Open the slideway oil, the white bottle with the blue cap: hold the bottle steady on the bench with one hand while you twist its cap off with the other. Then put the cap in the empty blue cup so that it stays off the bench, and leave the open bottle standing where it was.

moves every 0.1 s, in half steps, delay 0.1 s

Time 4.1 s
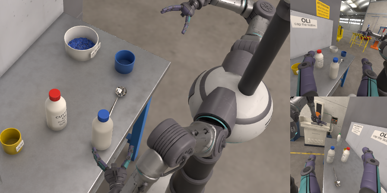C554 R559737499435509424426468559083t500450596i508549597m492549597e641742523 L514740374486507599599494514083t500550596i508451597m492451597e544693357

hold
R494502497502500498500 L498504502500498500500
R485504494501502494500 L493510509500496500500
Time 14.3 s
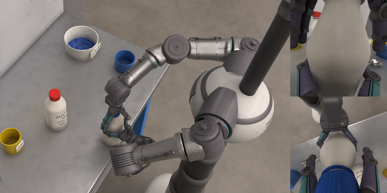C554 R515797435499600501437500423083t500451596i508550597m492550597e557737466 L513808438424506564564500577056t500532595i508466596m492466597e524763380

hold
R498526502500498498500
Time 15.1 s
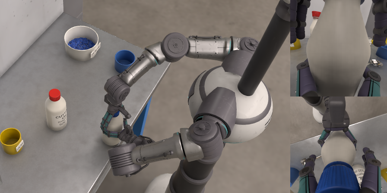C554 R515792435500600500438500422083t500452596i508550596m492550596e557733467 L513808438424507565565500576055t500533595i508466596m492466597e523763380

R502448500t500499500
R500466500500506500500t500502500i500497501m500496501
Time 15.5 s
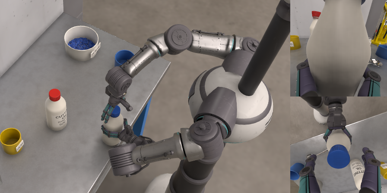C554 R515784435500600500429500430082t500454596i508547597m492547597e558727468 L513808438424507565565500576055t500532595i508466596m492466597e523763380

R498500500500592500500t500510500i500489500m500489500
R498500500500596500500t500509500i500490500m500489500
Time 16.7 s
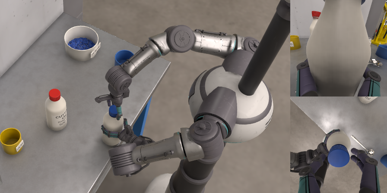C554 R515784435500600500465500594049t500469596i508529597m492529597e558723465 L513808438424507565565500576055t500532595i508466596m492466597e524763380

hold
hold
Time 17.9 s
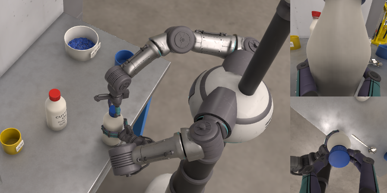C554 R515784435500600500467500594029t500480595i508519596m492521596e558724465 L513808438424507565565500576055t500533595i508466596m492466597e524763380

R500498502500474500500m500468484e499506508
R500498502500450500500
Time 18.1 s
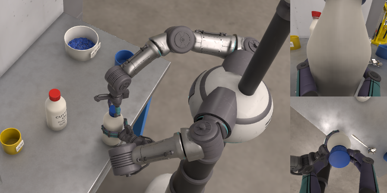C554 R515784435500600500459500591028t500480595i508519596m492521596e558724465 L513808438424507565565500576055t500533595i508466596m492466597e523763380

R500496500500424500500
R500496500500402500500
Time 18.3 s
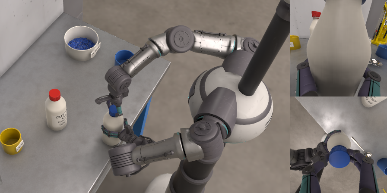C554 R515784435500600500437500578028t500480595i508519596m492521596e558725466 L513808438424507565565500576055t500533595i508466596m492466597e523763380

R500496502500392500500
R500496502500392500500e497510510
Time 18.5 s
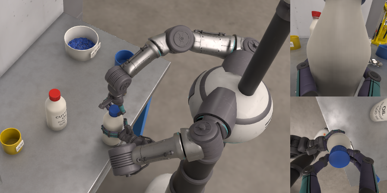C554 R515784435500600500412500547028t500480595i508519596m492521596e558725466 L513808438424507565565500576056t500533595i508466596m492466597e523763380

R500498500500392498500
R500496500500392500500
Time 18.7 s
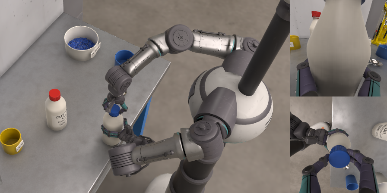C554 R515784435500600500400500509028t500480595i508519596m492521596e558727467 L513808438424507565565500576055t500533595i508466596m492466597e523763380

R500496500500392500500
R500498502500392500500
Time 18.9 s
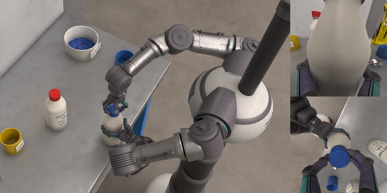C554 R515783435500600500405500469028t500480595i508519596m492521596e558727468 L513808438424507565565500576055t500532595i508466596m492466597e523763380

R500496502500392500500e497510508
R500496500500392500500
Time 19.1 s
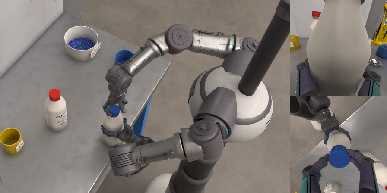C554 R515783435500600500424500435028t500480595i508519596m492521596e557728469 L513808438424507565565500576055t500533595i508466596m492466597e523763380

R498498500500392498500
R498496500500392500500
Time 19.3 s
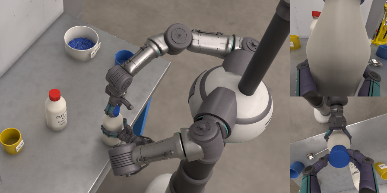C554 R515783435500600500456500410028t500480595i508519596m492521596e557729469 L513808438424507565565500576055t500532595i508466596m492466597e523763380

R500496500500392500500
R500496500500392500500e499512506
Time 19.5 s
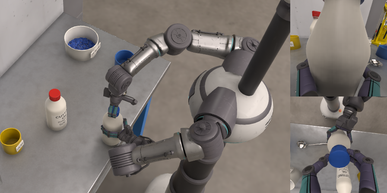C554 R515783435500600500494500400028t500480595i508519596m492521596e557729470 L513808438424507565565500576055t500532595i508466596m492466597e523763380

R500496500500392500500
R498496500500392500500
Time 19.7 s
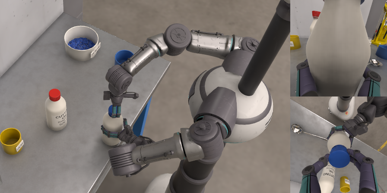C554 R515783435500600500533500406028t500480595i508519596m492521596e557730470 L513808438424507565565500576055t500532595i508466596m492466597e523763380

R498496498500390500500
R500496498500390500500
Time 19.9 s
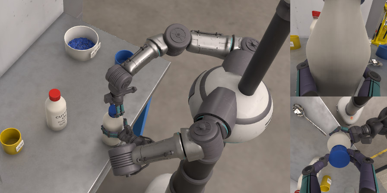C554 R515783436500600500568500427028t500480595i508519596m492521596e557731470 L513808438424507565565500576055t500532595i508466596m492466597e523763380

R500496498500392500500
R498496498500392500500e500508500
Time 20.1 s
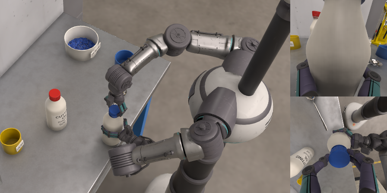C554 R515783436500600500591500459028t500480595i508519596m492521596e557731470 L513808438424507565565500576055t500532595i508466596m492466597e523763380

R500494498500392500500
R500494498500396500500
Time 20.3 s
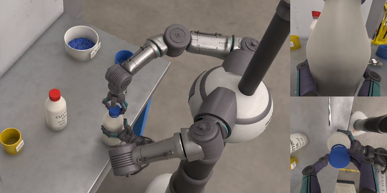C554 R515782435500600500600500498028t500480595i508519596m492521596e557731471 L513808438424507565565500576055t500532595i508466596m492466597e523763380

R500490498500410500500
R500488498500432500500
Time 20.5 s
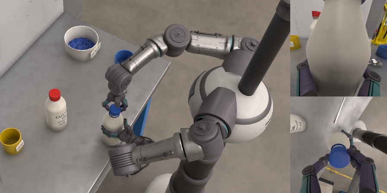C554 R515781435500600500595500532028t500480595i508519596m492521596e557731470 L513808438424507565565500576055t500532595i508466596m492466597e523763380

R500490498500462500500
hold
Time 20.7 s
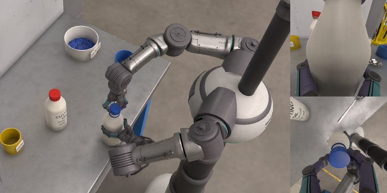C554 R515780435500600500589500546028t500481595i508519596m492521596e557730470 L513808438424507565565500576055t500532595i508466596m492466597e523763380

R500500500500498500500
hold
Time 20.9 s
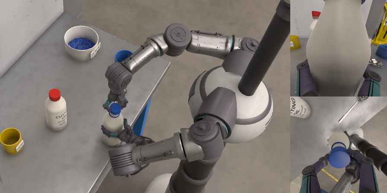C554 R515780435500600500588500547028t500481595i508519596m492521596e557730470 L513808438424507565565500576055t500532595i508466596m492466597e523763380

R498498502
R500488502498500502500e499498508
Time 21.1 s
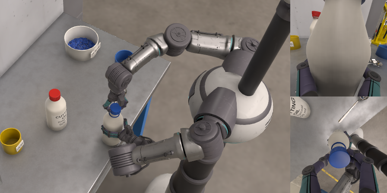C554 R515780435500600500588500547028t500481595i508519596m492521596e557730470 L513808438424507565565500576055t500532595i508466596m492466597e523763380

R501478506499500506500e502490520
R509472521498498514500e511478553
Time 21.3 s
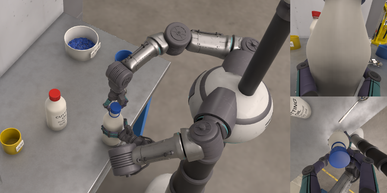C554 R515778436498600499588502548028t500481595i508519596m492521596e557729472 L513808438424507565565500576055t500532595i508466596m492466597e523763380

R521470540497496523500
R540492560500490518500 L502502500
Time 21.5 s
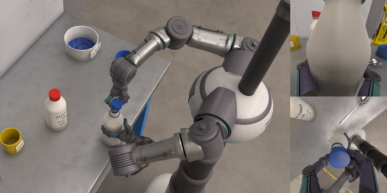C554 R517775440490599498587510549028t500481595i508519596m492521596e559726481 L513808438424507565565500576055t500532595i508466596m492466597e523763380

R553518574505486511500 L502498500
R554532582509484509500e539496588 L500492498
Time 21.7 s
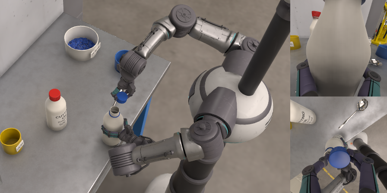C554 R522776448485599499584513553028t500481595i508519596m492521596e563724491 L513807438424507565565500576055t500532595i508466596m492466597e523763380

R551536586511484509500e542506581 L498488498
R545538591511482507500e545510573 L491486493
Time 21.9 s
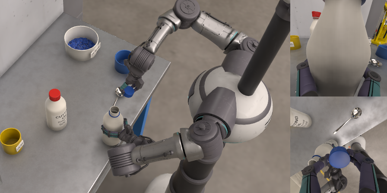C554 R528780457481598502580514559028t500481595i508519596m492521596e567724500 L513806437424507565565500576055t500532595i508466596m492466597e523762379

R537538592513482506500t500535476e548510567 L480486484
R528538595513482506500e552510560 L471492477
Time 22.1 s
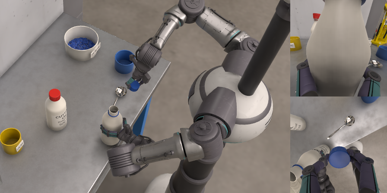C554 R532784467479598505575513564028t500481595i508519596m492521596e573725507 L511805436424507565565500576055t500532595i508466596m492466597e522761377

R520538596513482506500e551514552 L467496478
R510538598515482508500e550518546 L472504481
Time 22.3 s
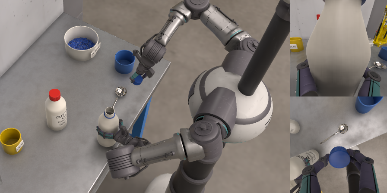C554 R534789478476597508571512570028t500481595i508519596m492521596e579727513 L507805433424507565565500576055t500532595i508466596m492466597e522759375

R502538597515482508500e543512535 L480508486
R495538589513484504500e515468504 L491510491
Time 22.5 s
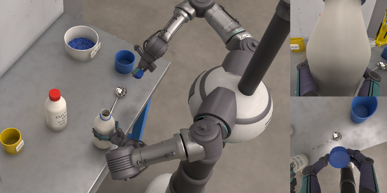C554 R534793488472595512565510575028t500481595i508519596m492521596e584728517 L505806432424507565565500576055t500532595i508466596m492466597e522758374

R488534582511486505500e482426468 L498510496
R480532585513486504500e456424439 L500508500
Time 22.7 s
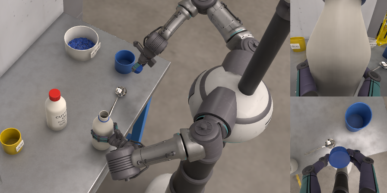C554 R533797497470594514561508579028t500481595i508519596m492521596e582721514 L505807432424507565565500576055t500532595i508466596m492466597e522759374

R473534592513486504500e438450419 Lt500460487i500536491m500535491
R472532588513488504500e428482406 Lt500479498i500518499m500518499
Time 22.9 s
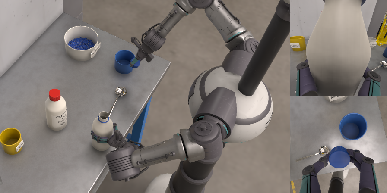C554 R530801507468593517556504583028t500481595i508519596m492521596e575715506 L504807432424507565565500576055t500532595i508466596m492466597e522759375

R473524574511490505500e425512394 Lt500501500i500500501m500500501
R473516556509492505500e441532416
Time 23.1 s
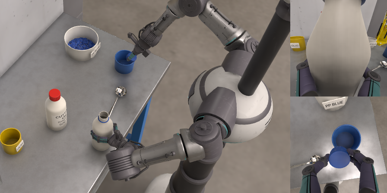C554 R527804515466592520553502585028t500481595i508519596m492521596e567716495 L504807432424507565565500576059t500534595i508464596m492464597e522759375

R476508537506492503500e471530457 Li500501500m500501500
R489508524e491520489 Lt500499500i500501500m500501500
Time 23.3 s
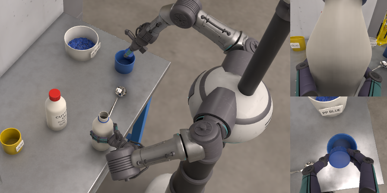C554 R524804520464591521550500586028t500481595i508519596m492521596e563719490 L504807432424507565565500576062t500536595i508463597m492463597e522759375

R497504512e498510500 Lt500499500i500501500m500501500
Re500502500 Lt500504500i500497500m500496500
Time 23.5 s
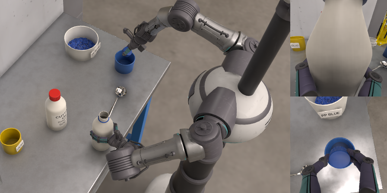C554 R524805521464591521550500587028t500481595i508519596m492521596e563721490 L504807432424507565565500576063t500536595i508463596m492462597e522759375

Lt500509500i500492500m500492500
Lt500513500i500488499m500488499
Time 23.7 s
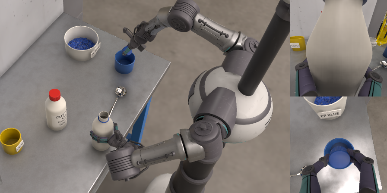C554 R524805521464591521550500587028t500481595i508519596m492521596e563721490 L504807432424507565565500576069t500540595i508460597m492459597e522759375

Lt500512501i500490500m500491500
Lt500506501i500495500
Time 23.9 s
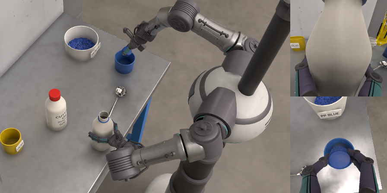C554 R524805521464591521550500587028t500481595i508519596m492521596e563721490 L504807432424507565565500576083t500549595i508451596m492451596e522759375

Lm500500501
hold
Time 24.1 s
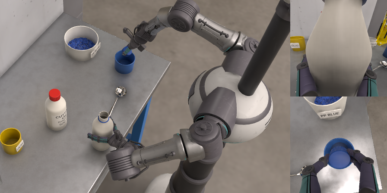C554 R524805521464591521550500587028t500481595i508519596m492521596e563721490 L504807432424507565565500576083t500551596i508450596m492449596e522759375

Li500501501
Lt500499500
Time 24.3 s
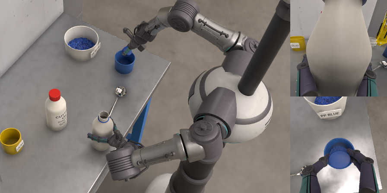C554 R524805521464591521550500587028t500481595i508519596m492521596e563721490 L504807432424507565565500576083t500551596i508450596m492450597e522759375

R500502500 L504500498
R496510502 L509498493
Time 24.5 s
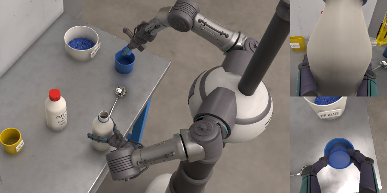C554 R524805521464591521550500587028t500481595i508519596m492521596e563721490 L505807431424507565565500576083t500550596i508450597m492450597e522759375

R493520505 L520496483i500502500
R489532505 L535492472i500501500
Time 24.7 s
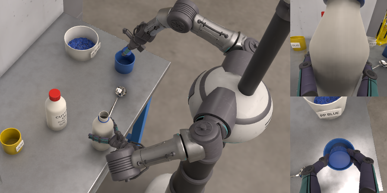C554 R523807522464591521550500587028t500481595i508519596m492521596e562724489 L507807430424507565565500576083t500550596i508451597m492451597e522759373

R489540505 L547490460
R492538503 L557488453
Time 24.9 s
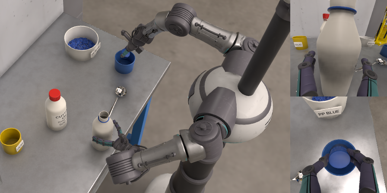C554 R522812522464591521550500587028t500481595i508519596m492521596e561729489 L512806426424507565565500576083t500549596i508451597m492451597e523759370

R496534502 L558486451
R498526502 L555488453
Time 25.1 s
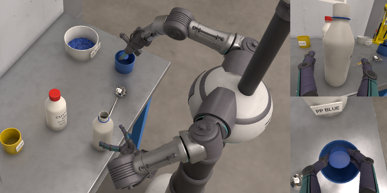C554 R521815523464591521550500587028t500481595i508519596m492521596e561733489 L518805420424507565565500576083t500549596i508451597m492451597e524760367

R500518500t500525489i500480492m500478492 L546490462
Rt500505499i500496499m500496499 L533492474
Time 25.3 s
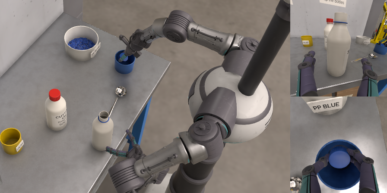C554 R521817523464591521550500587029t500480595i508519596m492521596e561735490 L523804416424507565565500576083t500549596i508451597m492451597e526760364

R500502500t500499500i500501500m500501500 L518496486
L507498493
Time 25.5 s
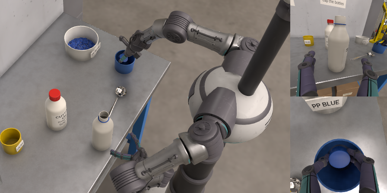C554 R521818523464591521550500587032t500479595i508521596m492522596e561735490 L525803414424507565565500576083t500549596i508451597m492451597e526760363

hold
Rt500500499i500501500m500501500
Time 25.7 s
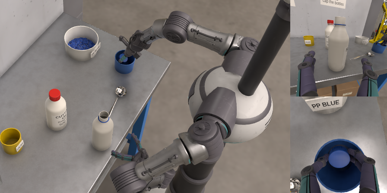C554 R521818523464591521550500587033t500478595i508522596m492523596e561735490 L525803414424507565565500576083t500549596i508451597m492451597e527760362

Rt500499500i500502500m500502500
R502496500t500499500m500502500
